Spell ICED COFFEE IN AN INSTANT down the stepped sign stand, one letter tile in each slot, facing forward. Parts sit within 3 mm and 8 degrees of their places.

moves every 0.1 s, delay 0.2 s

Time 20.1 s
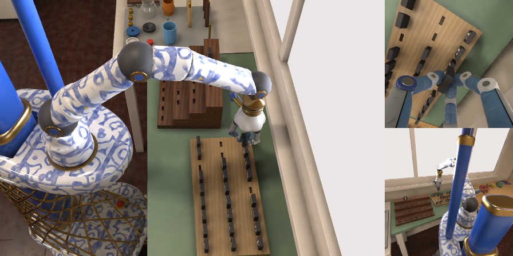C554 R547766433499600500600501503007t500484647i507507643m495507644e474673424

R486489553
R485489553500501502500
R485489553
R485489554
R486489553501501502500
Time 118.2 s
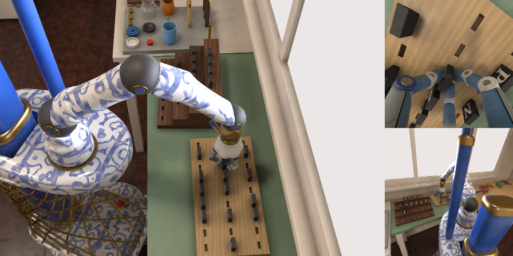C554 R534794425500600501600500505014t500481647i513508647m490506647e476677415

R498461505i491492494m512490492
R495458511i493492495m509490493
R493459518t500513494i490492494m511491493
R489463528500500501500i490492493
R486467536
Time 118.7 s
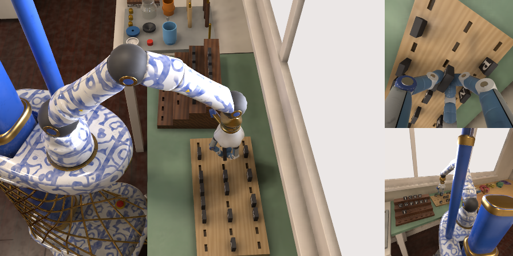C554 R533778427501600500600499505007t500483647i507506644m494506645e468669417

R483474542500500502500
R482479547500501502500
R480486551500501502500
R478490554500501502500
R478494555500501502500e497499516
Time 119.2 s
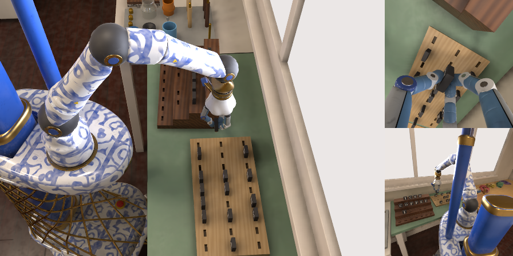C554 R526763446499600500600501504007t500483647i506506644m495506645e459661425

R478496555500501502500
R479497554501501502500
R478497555501501502500
R478498555500501502500
R478499554500501502500
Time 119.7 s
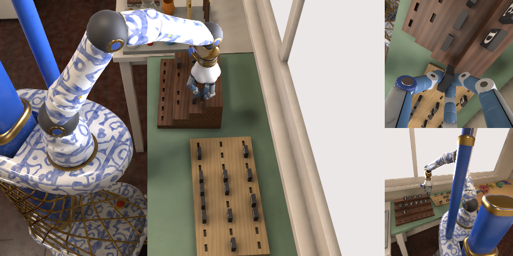C554 R515760474496600500600504502007t500483647i506506644m495506645e457660435

R478501555
R478504554501501501500
R479509552
R481515548500500501500
R484522538500500501500
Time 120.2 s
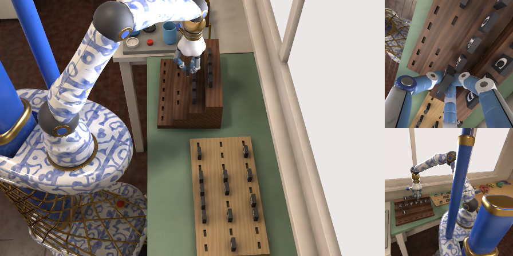C554 R504760503494600499600506500007t500483647i506506644m495506645e459664448

R488527528
R493530516
R497531507
R499524502501500500500
R500515500
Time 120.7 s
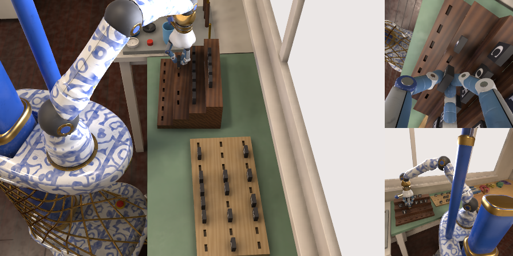C554 R496771521492600499600508500007t500483647i506506644m495506645e462673460

R500507499
hold
hold
hold
R500501500
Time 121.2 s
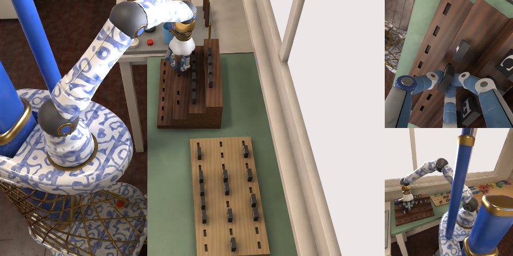C554 R496779521492600500600508500007t500483647i506506644m495506645e464676462

R500503500501501500500
R500505499
R500506499
R500506499
R500506500
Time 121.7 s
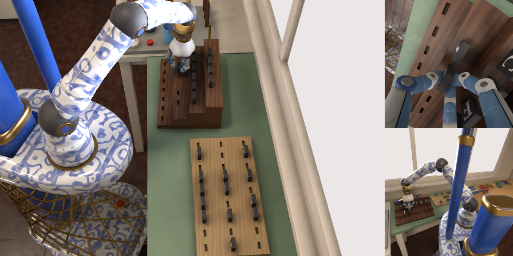C554 R496780521492600501600508499007t500483647i506506644m495506645e465676462

R500505500
R500505500
R500506500
hold
hold
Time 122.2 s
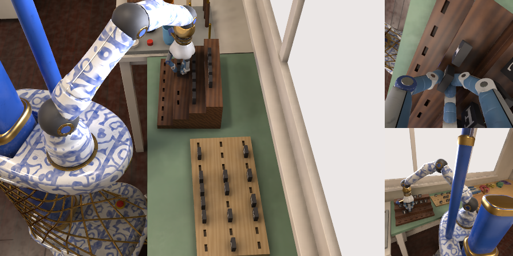C554 R496783521492600501600508499007t500483647i506506644m495506645e465677463

hold
R500500500t500509496i494495496m507494495
R500501500t500502499i498499499m502498499
Rt500499500i501500500m499500500
Rt500499500i501501500m499501500
Rt500498500i502501500m498501500
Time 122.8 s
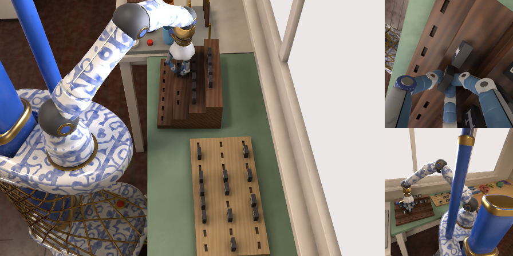C554 R496784521492600501600508499007t500482647i507506645m494506645e466678463

R499499500t500498500i502501500m498501500
R499493500t500494499i508504500m490504500
R500485499t500494499i510504501m488505500
R501474494t500497500m490504501
R502467488t500501500i506502501m494502501
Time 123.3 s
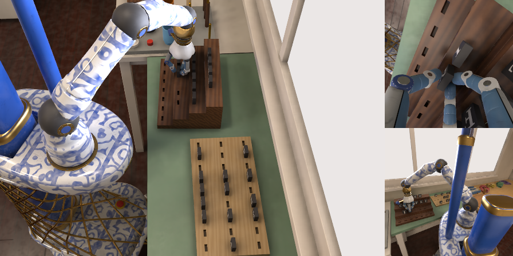C554 R496783521492600501600508499019t500477647i511509645m489509645e465677463

R505468477500499499500i503501501
R508474465
R510483455
R511490449500499500500
R512496446499499499500
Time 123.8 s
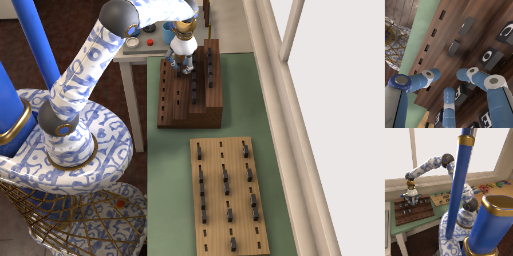C554 R498768510494600501600506500030t500477647i519512646m481511646e460668454

R512499445499499498500
R511500445
R511500445499499499500
R512500445499499499500
R512501445499499498500
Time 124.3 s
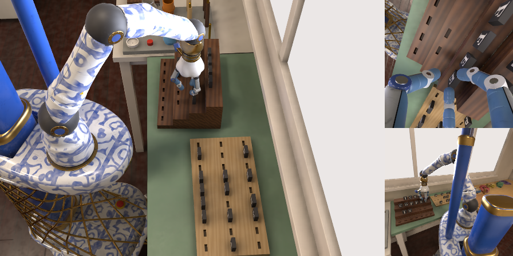C554 R504767482496600501600504502030t500477647i519512646m481511646e455660439

R512503445499499498500
R511506446499499498500
R511510448500499499500
R510514450500499499500
R508520457499499499500
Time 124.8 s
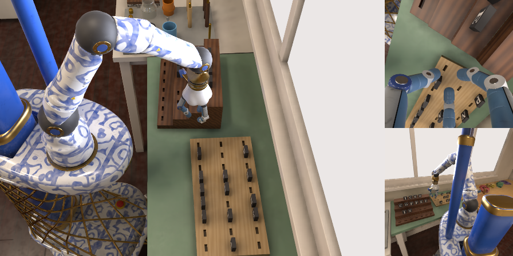C554 R510769454499600500600501504030t500477647i519512646m481511646e452657429

R506525467
R505528479e517511489
R503527488
R501521495
R500513499
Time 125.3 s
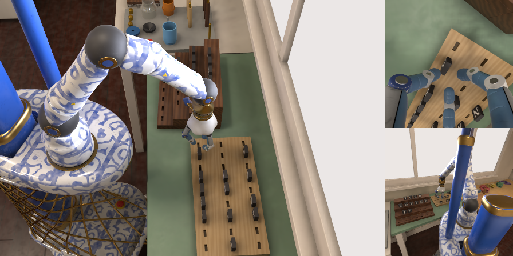C554 R513781436499600500600500505030t500477647i519512646m481511646e458661421

R499506500
hold
R500500500
hold
hold
hold
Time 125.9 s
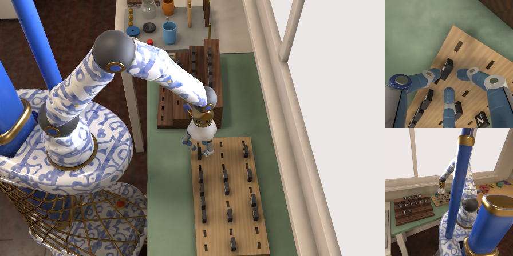C554 R514786435500600500600500505030t500477647i519512646m481511646e462663420

R500505500
R500510500
R500515500
R500516500t500503500i498499500m501499500
R500513500t500505500i496497500m503498500
R500509500t500505500
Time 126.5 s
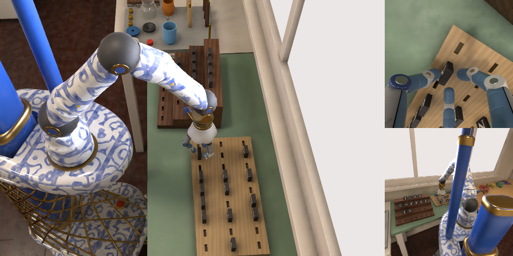C554 R514791435500600500600500505030t500477647i519512646m481511646e464665420

Rt500505500i496497500m503498500
Rt500505500i496498500m503498500
Rt500505500i496498500m503498500
Rt500500499i500499500m504498500
Rt500499499i501500500m504497500
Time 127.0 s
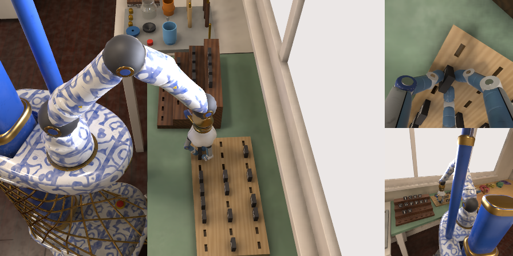C554 R514794435500600500600500505019t500483647i514509647m484509646e467667421

Rm504497500
R500499499m504497500
R500493500t500503499i496497498m503498498
R499485501t500508497i490494495m507495495
R498473505t500513494i486491492m511492492
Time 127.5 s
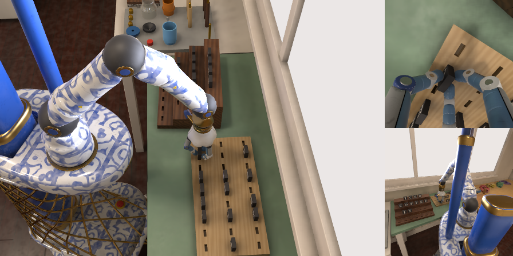C554 R514793435500600500600500505017t500482647i515509647m489507647e467667421

R497465510t500513494i488492493m511492493
R494463521t500513494i494493496m507492495
R491467534500500501500t500514494
R488473544500501502500t500513494i497493497m505491496
R486479550500501503500i497492497
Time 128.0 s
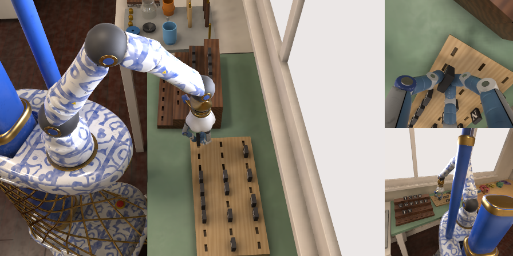C554 R512778442500600500600500505007t500483646i507507643m494506644e458660422

R485484554500501503500t500512494i492493494m508492494
R485487555500502503500
R484489555501502503500
R484490555501501503500
R485493554500501502500
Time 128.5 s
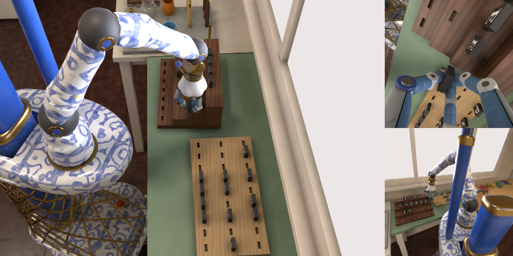C554 R505769468496600499600504502007t500484646i507507643m494507644e453658432

R485498553500501502500
R487506546501501502500
R489515536
R494523521
R497527510
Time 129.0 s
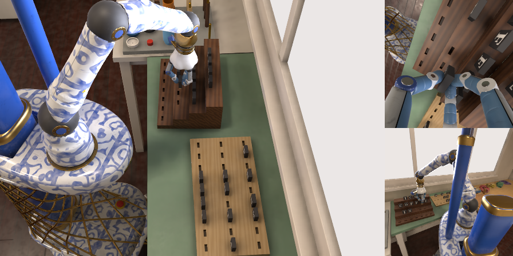C554 R497768494492600500600508500007t500484646i507507643m494507644e456661444

R499522503
R500514500500500500500
R500507499
hold
hold
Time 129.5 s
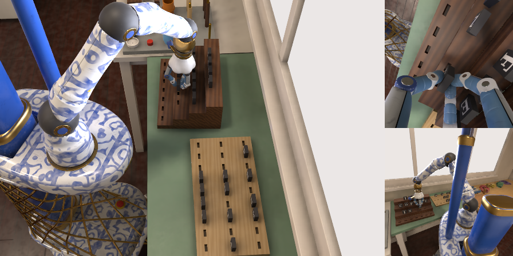C554 R496779499492600500600508500007t500484646i507507643m494507644e461667449

hold
R499501499
R498503499501500500500
R499505499
R500505499501500501500
R500505499
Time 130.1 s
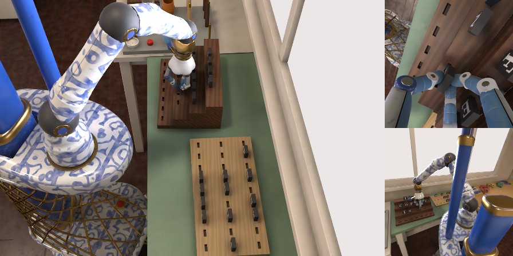C554 R496779498492600500600508500007t500484646i507507643m494507644e461667449

R500506500
R500506500
R500506500
R499505500
R499505500
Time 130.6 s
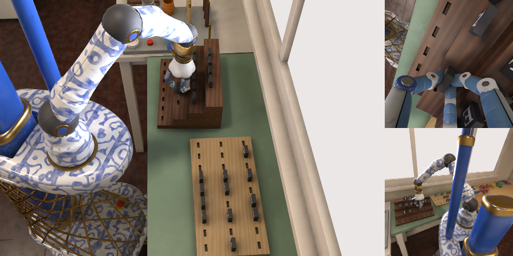C554 R496783498491600501600509500007t500484646i507507643m494507644e463668449

hold
hold
hold
R500500500t500508497i495495497m505495497
R500501500t500502499i499499499m501499499
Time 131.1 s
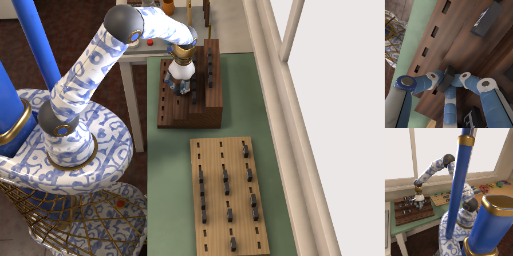C554 R495784498491600501600509500007t500484646i507507643m494507644e464669450

Rt500499500i501500500m499500500
Rt500499500i501501500m499501500
Rt500498500i502501500m498501500
R500499500t500498500i502501500m498501500
R500492500t500494499i507503501m491504501
R500484499i509503502m490504502
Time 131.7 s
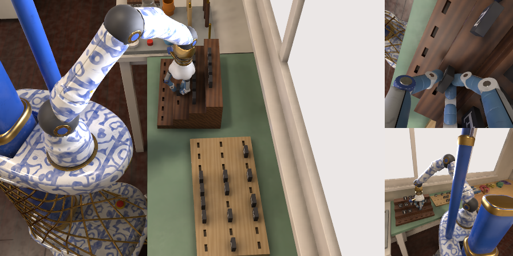C554 R496785498491600501600509500011t500481647i508508644m493508644e464669450

R502474497t500498500i509503502m491503502
R505467493i506502502m494501501
R511467485m496500501
R516473477500499500500i502500501
R522481469500499499500
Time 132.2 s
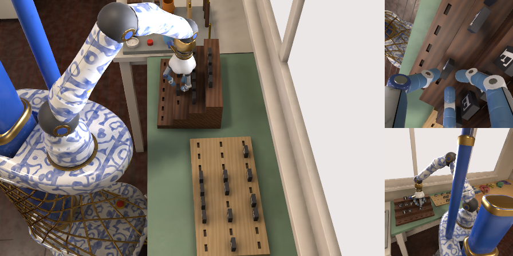C554 R497775497492600501600508500028t500477647i518511645m483511646e460665447

R527487462
R531493456499500499500e506500479
R533499454499499499500
R533503453499499498500
R533505453
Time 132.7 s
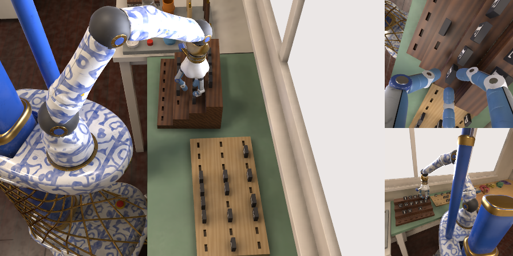C554 R508766480493600501600507501029t500477647i519511646m480511646e458662437

R533505453500499498500
R534506452500499498500
R533505453499499498500
R533505453499499497500
R533506453
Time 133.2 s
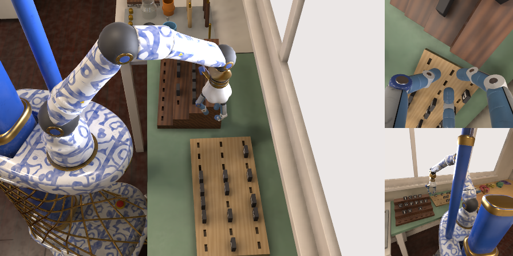C554 R526768456495600501600505503029t500477647i519511646m480511646e464665427

R532506453500500498500
R532507454500500498500
R532509455499499498500
R530515457499499498500
R527522462
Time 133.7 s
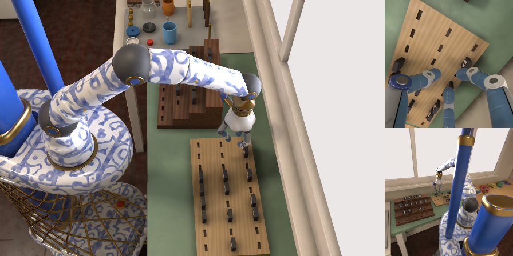C554 R543771431498600501600502504029t500477647i519511646m480511646e473673418

R518526473
R511527485
R505522494
R502515498
hold
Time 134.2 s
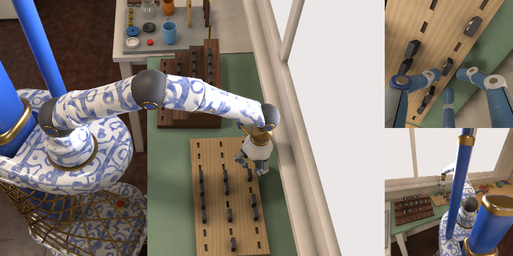C554 R554782415499600501600501505029t500477647i519511646m480511646e482686411

R499502501
R500500501500500499500
hold
hold
R499505500
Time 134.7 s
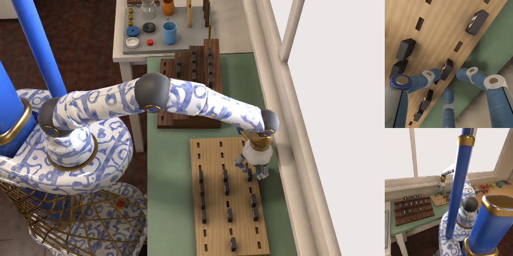C554 R555786414500600500600500505029t500477647i519511646m480511646e483688411

R499510500
R500514500
R500515500t500503500i498499500m502499500
R500513500t500505500i496498500m504498500
R500509500t500505500
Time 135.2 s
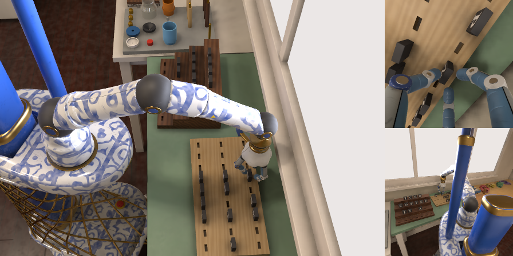C554 R555789414500600500600500505029t500477647i519511646m480511646e484689411

R500505500t500505500i496498500m504498500
Rt500505500i496498500m504498500
Rt500501500i496498500m504498500
Ri500499500m504497500
Ri501500500m505497500
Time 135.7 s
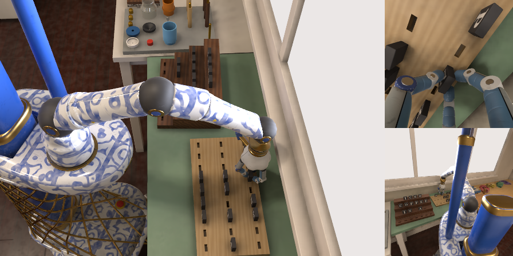C554 R555794414500600500600500505019t500483647i515509647m485509647e485691410

Rm505496500
R500498500t500506498i495496498m503497498
R500493500t500511495i489493494m508494494
R499485500t500515493i484490491m512492491
R494476505i488492493m511491492
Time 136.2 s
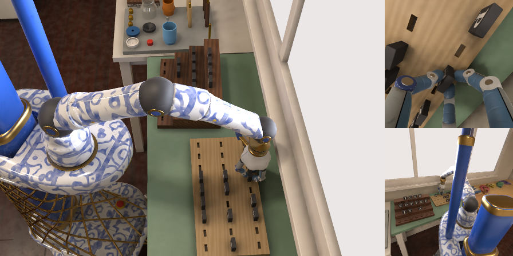C554 R555794414500600500600500505016t500482647i514509647m490507647e485691410

R487470512i491492494m510491493
R475474523500501501500
R464480531
R459485536500501502500e476470512
R458487539
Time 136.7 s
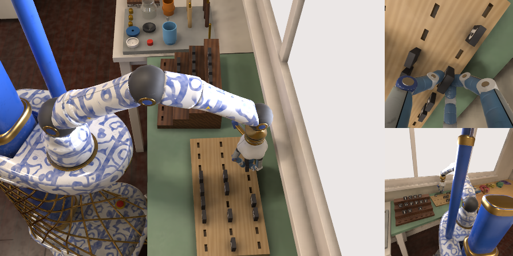C554 R549782419500600500600500504007t500484647i506507643m494507644e479681413

R459489539500501503500
R460488540
R460488541500501503500
R461488543500501503500
R463488544501501503500
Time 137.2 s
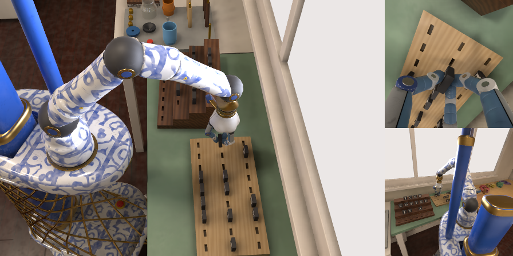C554 R528776439498600500600502503007t500484647i506507643m494507644e466667421

R465488545501501503500
R467487547
R470487549500501502500
R472490550500501503500
R474495549
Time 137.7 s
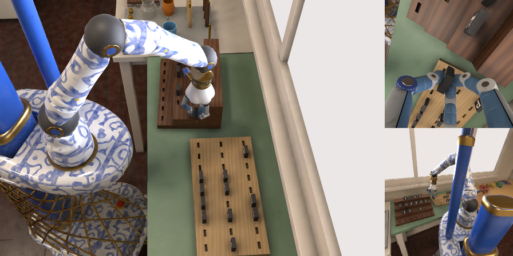C554 R509770462495600500600505501007t500484647i506507643m494507644e456659430

R478504542
R482513534
R489522521
R495527510
R498523502
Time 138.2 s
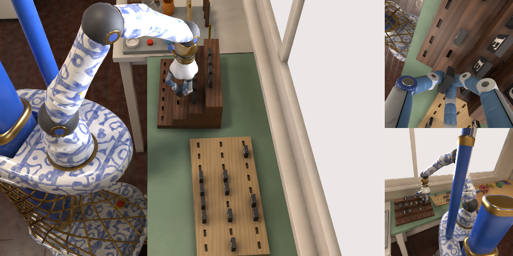C554 R497769484493600499600507500007t500484647i506507643m494507644e454660440

R499515500
hold
R500502500
hold
hold
